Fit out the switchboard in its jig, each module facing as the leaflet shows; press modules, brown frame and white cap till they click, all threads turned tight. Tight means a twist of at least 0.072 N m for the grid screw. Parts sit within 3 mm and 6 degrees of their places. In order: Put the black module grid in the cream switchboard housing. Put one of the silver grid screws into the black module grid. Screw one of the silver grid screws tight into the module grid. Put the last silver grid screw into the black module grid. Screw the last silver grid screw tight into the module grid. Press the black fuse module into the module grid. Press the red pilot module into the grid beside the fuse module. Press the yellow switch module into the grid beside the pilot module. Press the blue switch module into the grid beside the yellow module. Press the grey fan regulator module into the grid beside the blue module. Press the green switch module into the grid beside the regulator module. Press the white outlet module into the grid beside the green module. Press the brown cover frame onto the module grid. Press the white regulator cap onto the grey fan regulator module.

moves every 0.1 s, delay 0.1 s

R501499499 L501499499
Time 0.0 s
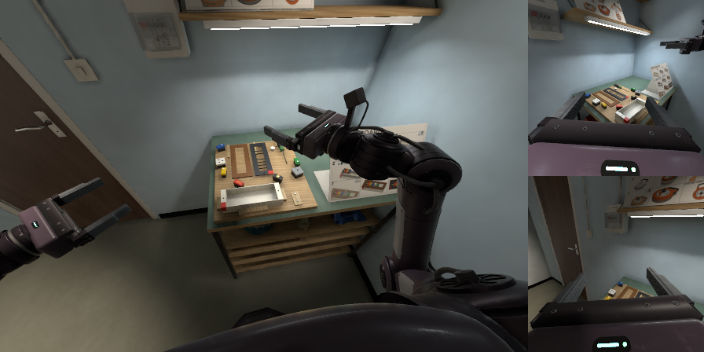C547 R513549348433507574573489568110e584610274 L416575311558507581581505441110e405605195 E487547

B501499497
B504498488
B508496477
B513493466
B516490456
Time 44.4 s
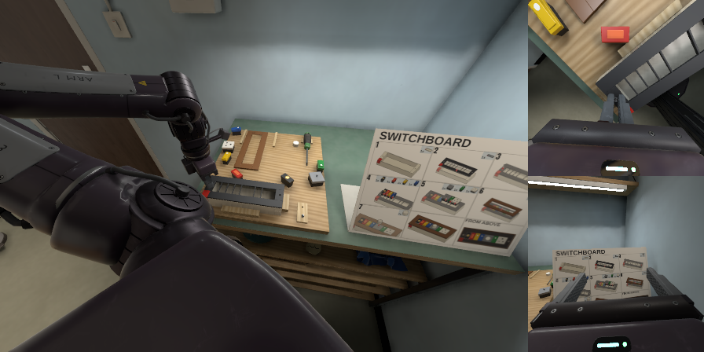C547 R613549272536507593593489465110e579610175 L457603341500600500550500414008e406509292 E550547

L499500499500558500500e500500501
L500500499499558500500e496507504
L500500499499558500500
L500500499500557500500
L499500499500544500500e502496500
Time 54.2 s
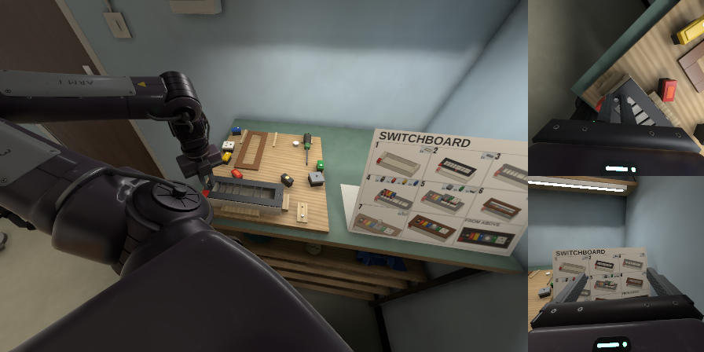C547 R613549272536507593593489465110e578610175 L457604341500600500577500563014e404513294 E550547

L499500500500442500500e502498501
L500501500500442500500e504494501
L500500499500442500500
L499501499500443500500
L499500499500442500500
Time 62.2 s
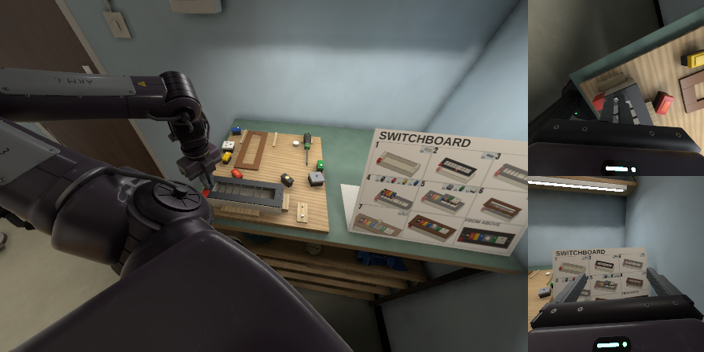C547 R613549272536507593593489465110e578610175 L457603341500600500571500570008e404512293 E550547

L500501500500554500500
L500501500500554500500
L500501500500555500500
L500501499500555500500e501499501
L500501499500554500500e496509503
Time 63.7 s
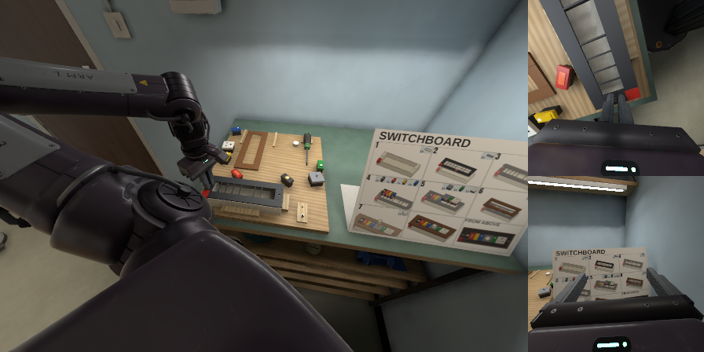C547 R613549272536507593593489465110e578610175 L457604341500600500436500423008e407507292 E550547

L500501499500512500500e500502502
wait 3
L499501499500500500510
L499501499500500500506
hold
hold
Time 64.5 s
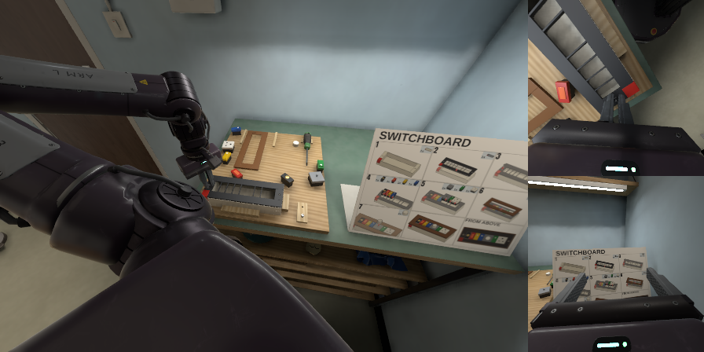C547 R613549272536507593593489465110e579610175 L457603341500600500423500436008e407507292 E550547

hold
hold
hold
hold
L503491499500495500500
L508482497500488500507
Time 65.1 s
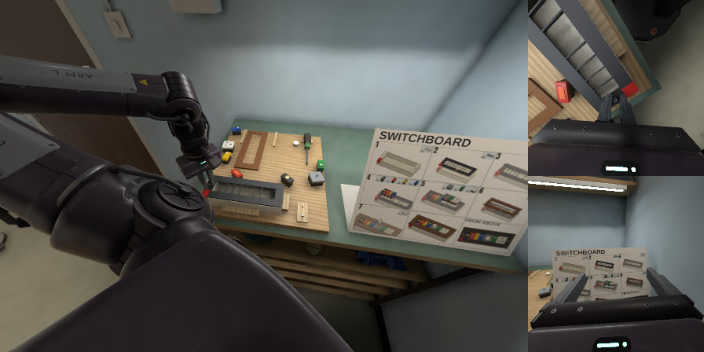C547 R613549272536507593593489465110e579610175 L457603341500600500424500435014e407507292 E550547

L517484494501475500500
L525491491501462500500
L528495490500456500500
L529496490499455500500e507502525
L529495490499455500500e511497524
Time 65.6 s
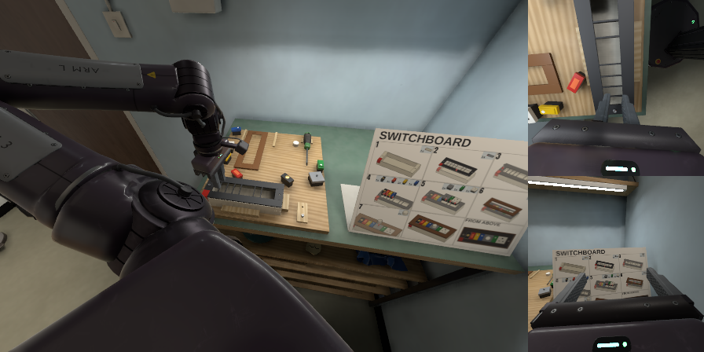C547 R613549272536507593593489465110e579610175 L469597337500600500475500403021e408509297 E550547

L529495489500454500500e509506528
L530496489501453500500e507522539
L530497490501454499500e511526543
L529499490500454499500e518512535
L528500490500453500500e525490523
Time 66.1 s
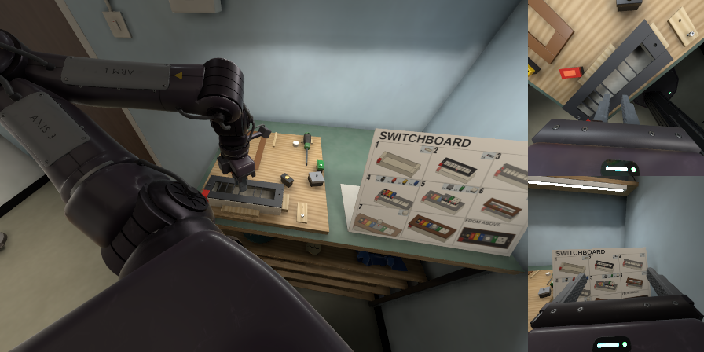C547 R613549272536507593593489465110e579610175 L486595332500600500559500419021e413515315 E550547

L529499489500454500500e530469509
L530499488500454500500e532467506
L530500489501454499500e531479510
L530500490502454497500
L530501491502454496500e527494515
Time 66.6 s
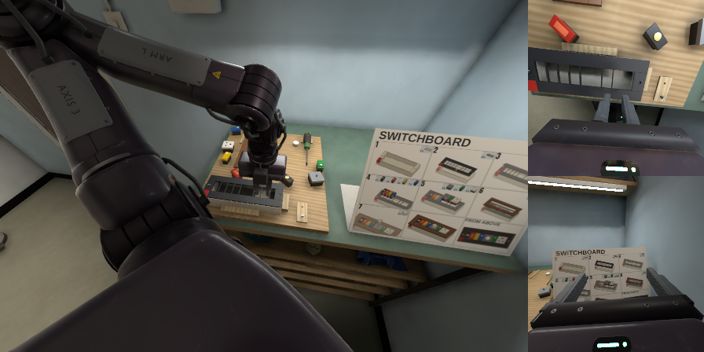C547 R613549272536507593593489465110e578610175 L502595326500600501600500494021e428504323 E550547

L530502491502454495500e529494514
L530503491501454496500
L530504490499454497500
L529504489497454498500
L528504490496455499500e536499510
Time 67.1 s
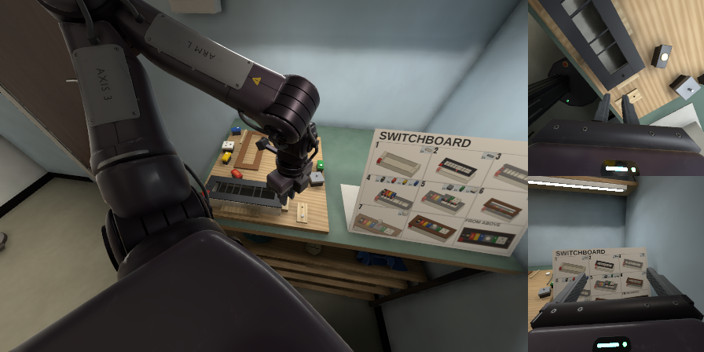C547 R613549272536507593593489465110e578610175 L519597321503600504568495573021e446499329 E550547

L525505491497459501500e535507515
L520506492497465502500e532513516
L513511494498477501500e523513513
L506515497499489500500
L501510499500496500500
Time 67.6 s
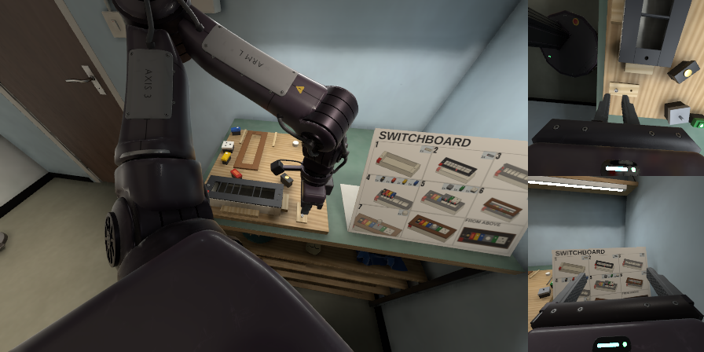C547 R612549272536507593593489465110e578610175 L530602317499600500514500599021e463502335 E550547

L499502499
hold
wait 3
L499500500
hold
L499500500
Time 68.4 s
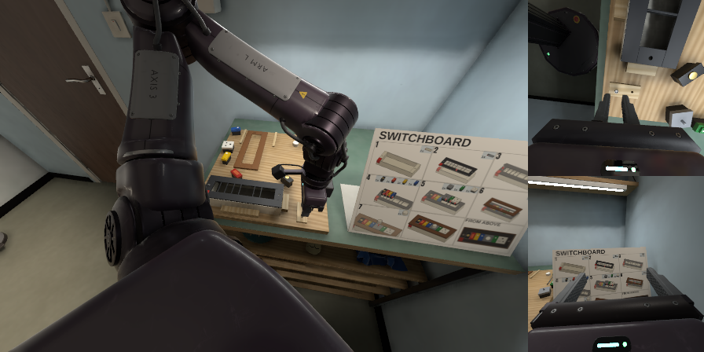C547 R612549272536507593593489465110e578610175 L530604317499600500512500599021e465503336 E550547

hold
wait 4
L498509500500500499500
L498518500
L498519499
L499515499
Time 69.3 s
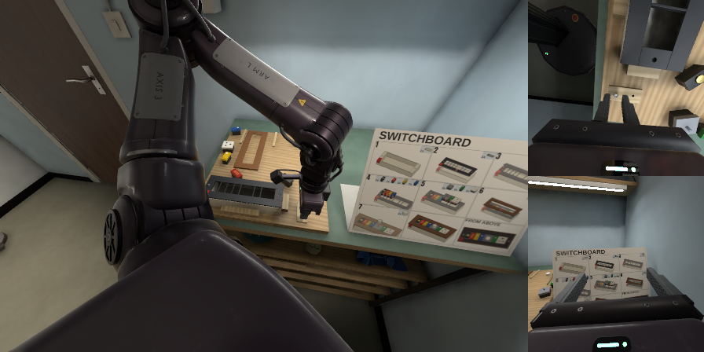C547 R612549272536507593593489465110e578610175 L530609317500600500512500599021e466504337 E550547

L499508499
hold
hold
L499499500500500500480
hold
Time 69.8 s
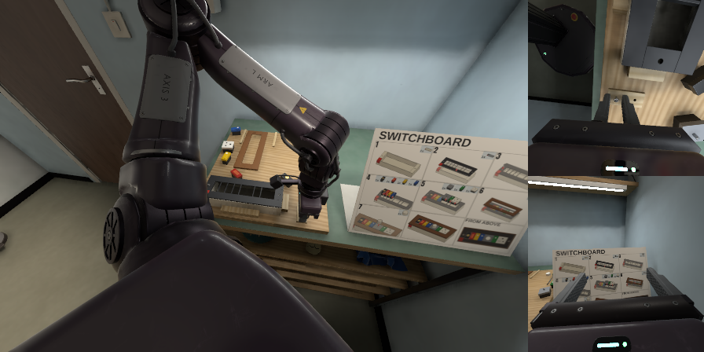C547 R612549272536507593593489465110e578610175 L530612317500600500512500599021e468506338 E550547

hold
hold
hold
hold
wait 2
L499492499
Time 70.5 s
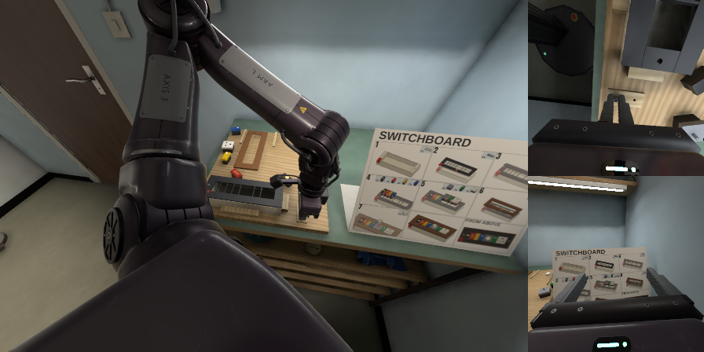C547 R612549272536507593593489465110e578610175 L530612318500600500512500599008e468506338 E550547

L499482499
L499468500500498500500
L496459502500494500500
L487469509500479500500
L478485516500464500500
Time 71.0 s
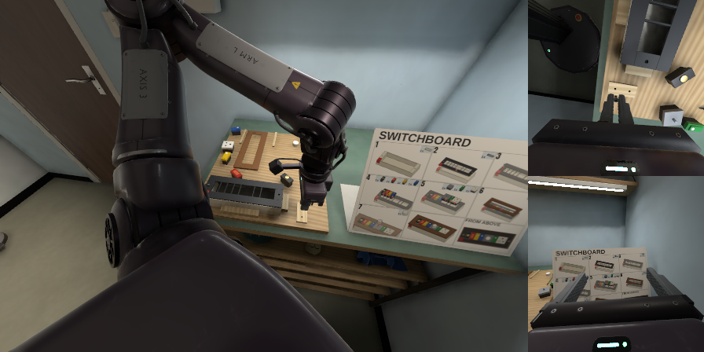C547 R612549272536507593593489465110e578610175 L528597319501600500503500600008e460502335 E550547

L474495520500456501500
L473499520500455501500e474511500
L476501517500460501500e477505495
L480501514500467500500e482502493
L487505509501479500500e490504498
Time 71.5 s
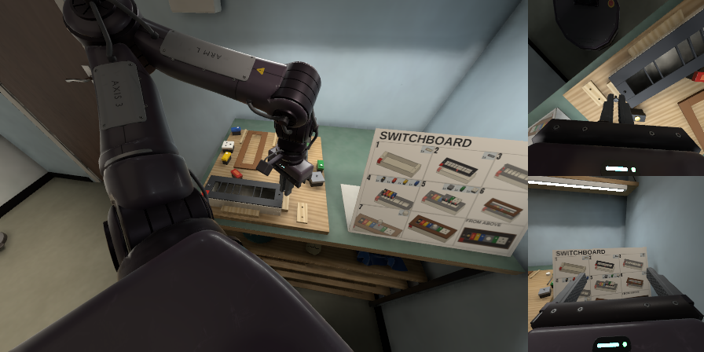C547 R612549272536507593593489465110e578610174 L515596329500600499432501573008e444507334 E550547

L493509504501489501500
L497507501
L499502500500499500500
hold
hold
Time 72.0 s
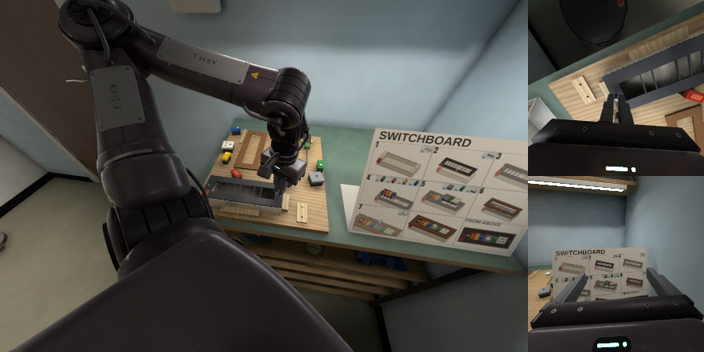C547 R613549272536507593593489465110e578610175 L513599331500600500421500561008e441509334 E550547

hold
hold
L500499499
hold
L500499499
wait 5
L499504499
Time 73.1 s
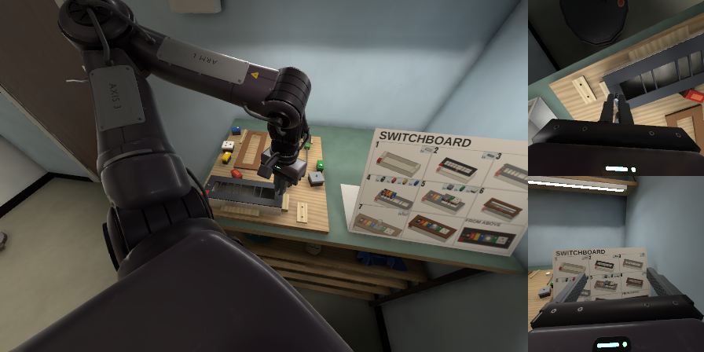C547 R612549272536507593593489465110e578610175 L513599331500600500421500561008e441509334 E550547

L499508500
L499510500
L499508500
L499505499
L499501499501500499500
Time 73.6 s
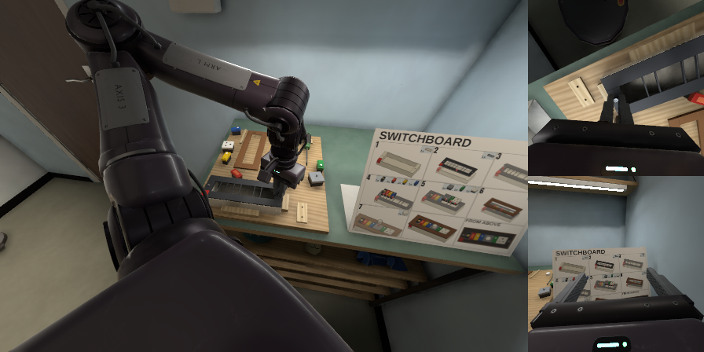C547 R612549272536507593593489465110e578610175 L513603331500600499421500561008e442510335 E550547

hold
hold
L499501499500525500500
L499501499500549500500
L500501499500557500500
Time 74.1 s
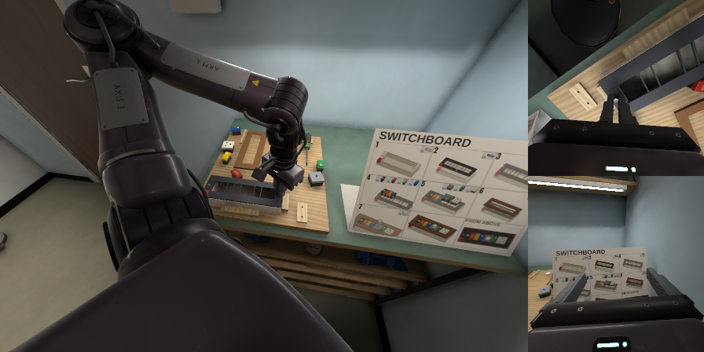C547 R613549272536507593593489465110e578610175 L513603331500600500439500580008e442510335 E550547

L500501499500558500500
L500501499500558500500
L500501499500558500500
L499501498500559500500
L499501498500559500500
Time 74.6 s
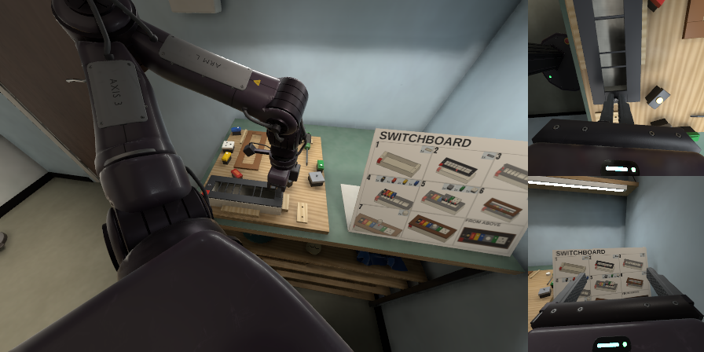C547 R613549272536507593593489465110e578610175 L513603331500600500543500590008e443506333 E550547

L499501498500558500500
L499501498500558500500
L499501498500558500500
L499501498500558500500
L499501498500559500500
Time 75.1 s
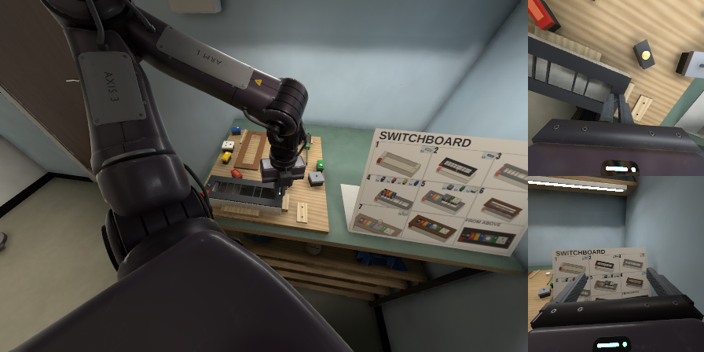C547 R613549272536507593593489465110e578610175 L513603331500600500600500502008e444502330 E550547

L499501498500558500500
L499501499500558500500
L499501499500558500500e504495497
L499501499500558500500e500504504
L499501499500558500500
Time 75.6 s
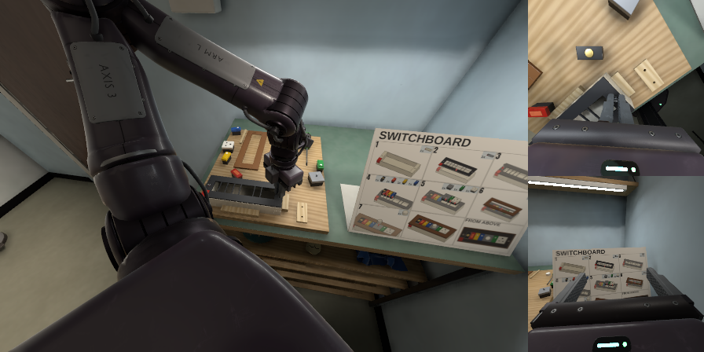C547 R613549272536507593593489465110e578610175 L513603331500600500547500412008e446498328 E550547

L499501499500558500500
L499501499500558500500e501501502
L499501499500558500500e499506505
L499501499500558500500
L499501499500558500500e502499500
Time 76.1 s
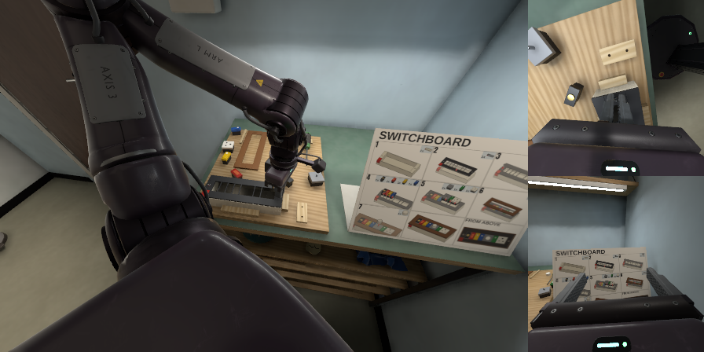C547 R613549272536507593593489465110e578610175 L513603331500600500442500419008e446498328 E550547

L499501500500558500500e500503504
L499500500500558500500
L499500500500554500500
L499500499500534500500
hold
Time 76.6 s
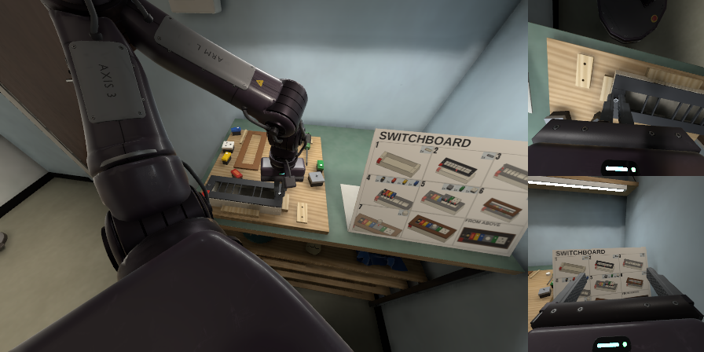C547 R613549272536507593593489465110e578610175 L513603331500600500400500508008e446497327 E550547

hold
hold
L499500499500500500510
L499500499500500500506
hold
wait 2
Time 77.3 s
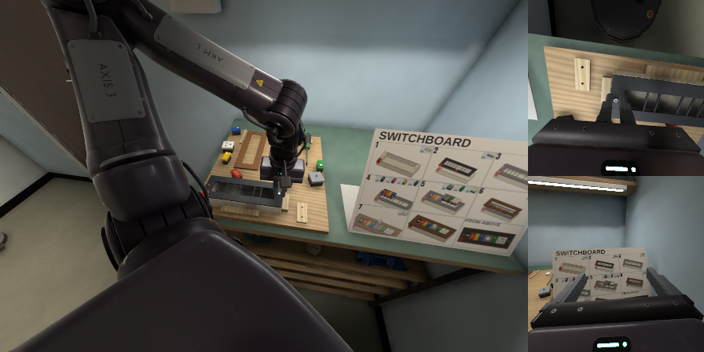C547 R612549272536507593593489465110e578610175 L513603331500600500401500512018e446497327 E550547

hold
hold
hold
L499500499500487500500
L499500499500463500500
L500499499500448500500
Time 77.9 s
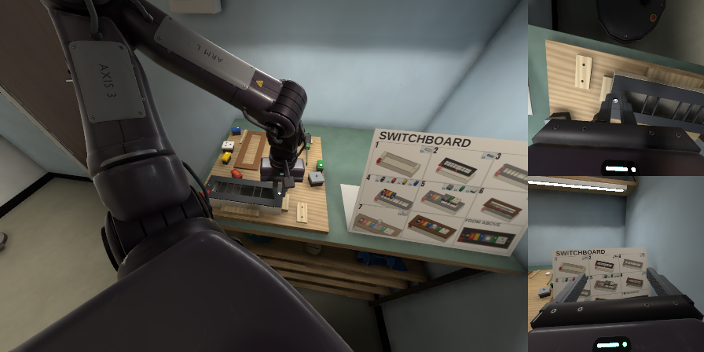C547 R612549272536507593593489465110e578610175 L513603331500600500400500496014e446497327 E550547

L499499500500443500500
L499499499500442500500
L499499499500442500500e498510507
L500499499500443500500
L500500499500442500500
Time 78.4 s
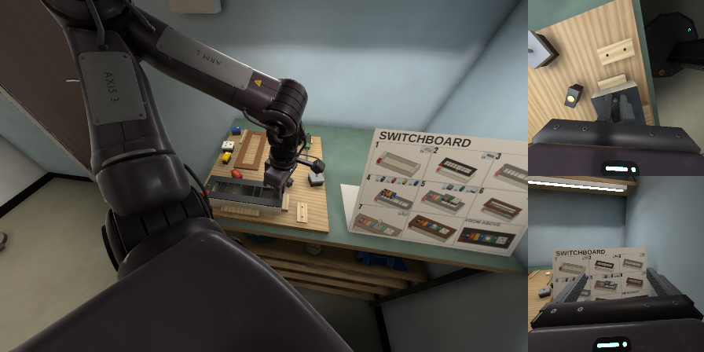C547 R612549272536507593593489465110e578610175 L513603331500600500457500410014e444502330 E550547

L499500500501442500500
L499499500501443500500
L499499499500442500500
L500499499500442500500
L500499499500443500500e500508506
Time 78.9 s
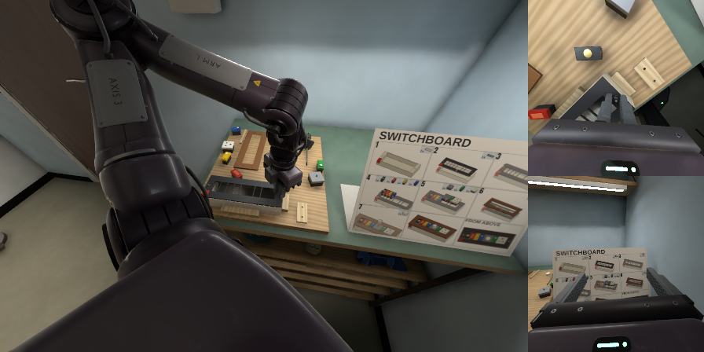C547 R612549272536507593593489465110e578610175 L513603331500600500562500422014e443506333 E550547

L499499499500443500500
L499500499500442500500
L500500499500442500500
L499499499500443500500
L499499499500443500500
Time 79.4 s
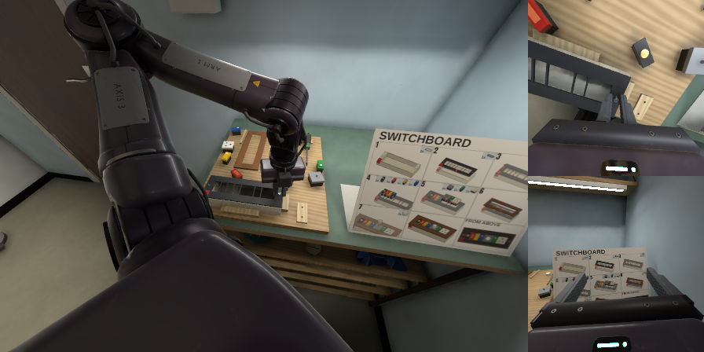C547 R612549272536507593593489465110e578610175 L513603331500600500598500520014e442510335 E550547

L499499499500442500500
L499499499500442500500e503497499
L500499499500443500500
L500499499500443500500
L499500499500442500500
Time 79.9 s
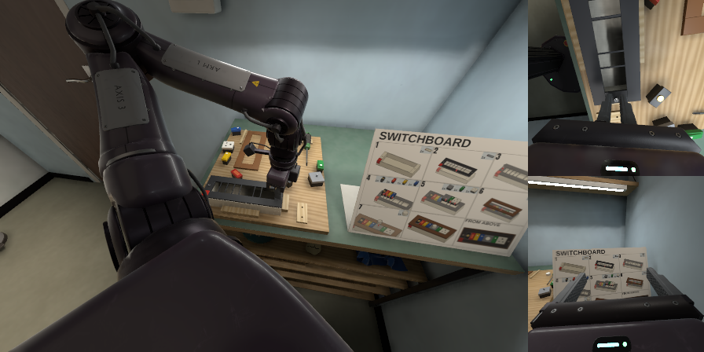C547 R612549272536507593593489465110e578610175 L513603331500600500526500596014e442510335 E550547

L499499499500442500500
L499499499500442500500
L499499499500442500500
L500499499500456500486
L500500499500479500500
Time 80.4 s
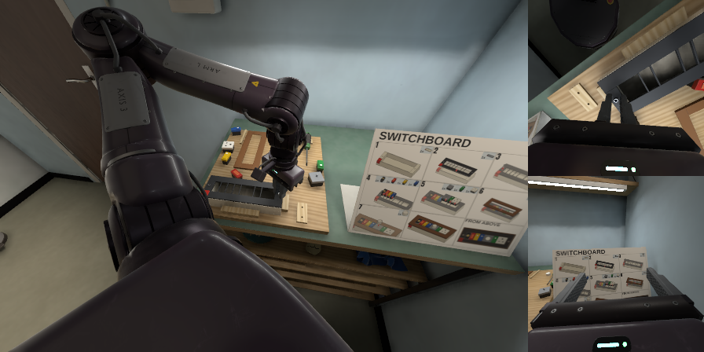C547 R612549272536507593593489465110e578610175 L513603331500600500427500568014e442513337 E550547

hold
hold
hold
hold
L499499499500513500500
L499499499500537500500e503489494
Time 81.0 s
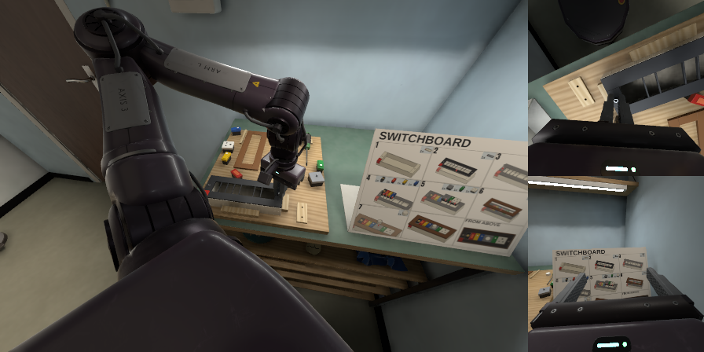C547 R612549272536507593593489465110e578610175 L513603331500600500420500561008e442513337 E550547

L499499499500553500500
L499499499500557500500
L500499500500557500500
L500499500500557500500
L500499499500558500500
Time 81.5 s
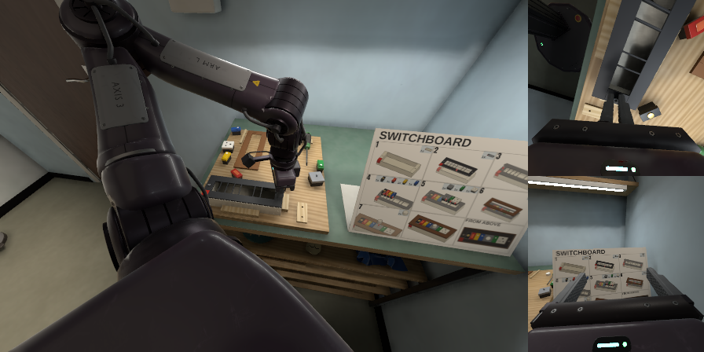C547 R612549272536507593593489465110e578610175 L513603331500600500500500600008e443508334 E550547

L499499498500558500500e503495498
L499499499500558500500
L499499499500558500500
L499499499500557500500
L499499499500557500500e503495498
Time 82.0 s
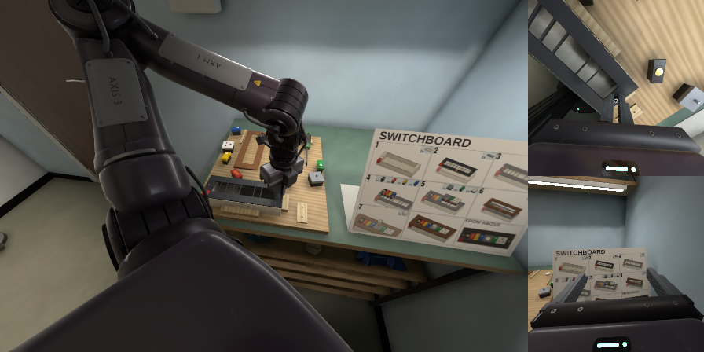C547 R612549272536507593593489465110e578610175 L513603331500600500590500545008e443505332 E550547

L499499499500558500500
L499499499500558500500
L499499499500558500500
L499499499500558500500
L499500499500558500500
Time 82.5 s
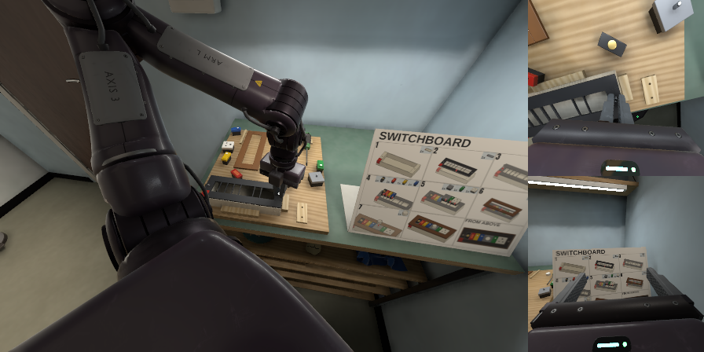C547 R612549272536507593593489465110e578610175 L513603331500600500580500440008e445501330 E550547

L499500499500557500500
L499499499500557500500
L499499499500558500500e502498498
L499500499500558500500e498507505
L499500500500557500500e499505505
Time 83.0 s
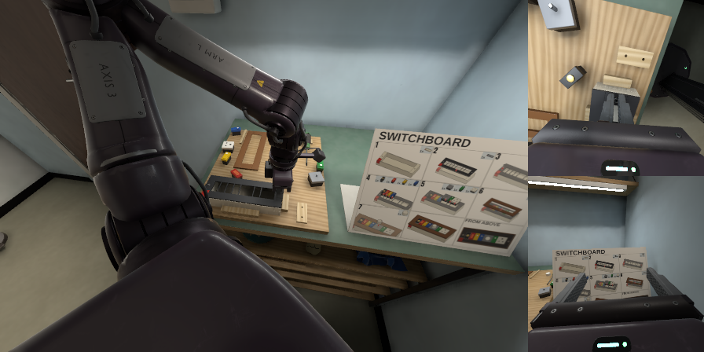C547 R612549272536507593593489465110e578610175 L513603331500600500482500402008e446497327 E550547

L499500500500558500500
L499500499500558500500e502500501
L499500499500558500500e500504503
L499500499500558500500
L499500500500544500500
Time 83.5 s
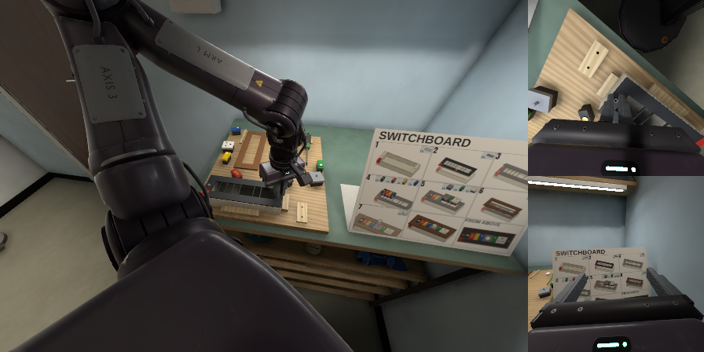C547 R612549272536507593593489465110e578610175 L513603331500600500404500472008e445499328 E550547

L500500500500521500500
hold
hold
L499500499500500500510
L499500499500500500506
hold
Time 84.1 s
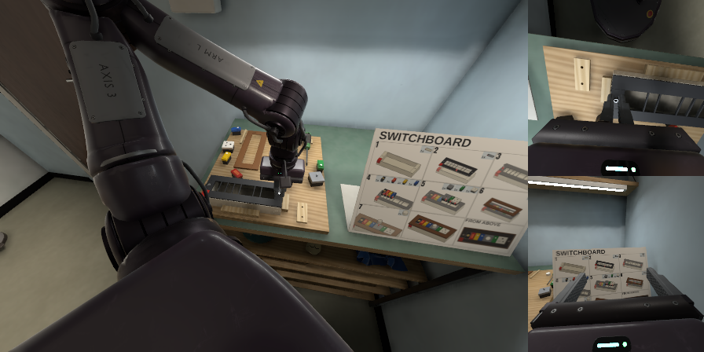C547 R613549272536507593593489465110e578610175 L513603331500600500401500513008e446497327 E550547

hold
L500499499500496500500
L500499499500475500500
L499499499500453500500
L499499500500444500500
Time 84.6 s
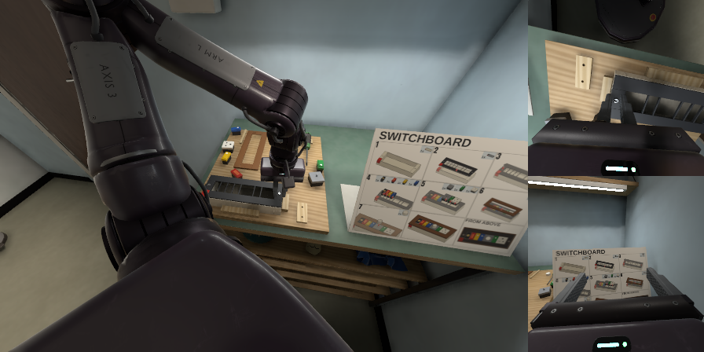C547 R612549272536507593593489465110e578610175 L513603331500600500400500496014e446498328 E550547

L499499500500443500500
L499499499500442500500
L500500499500442500500
L500500499501443500500
L499499499501443500500e499509507
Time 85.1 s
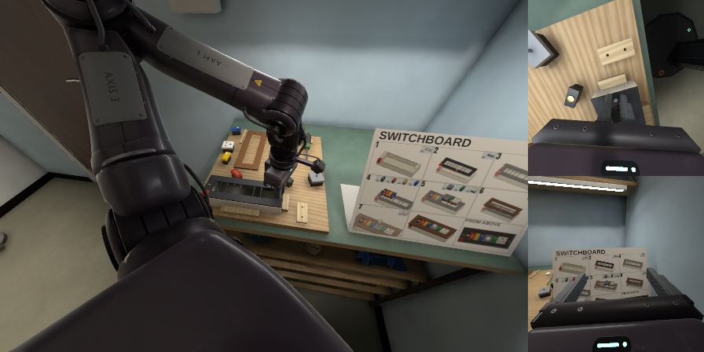C547 R612549272536507593593489465110e578610175 L513603331500600499458500409014e444502331 E550547

L499499499500442500500
L499500499500442500500
L499500499500442500500
L500499499500443500500
L500499499500443500500
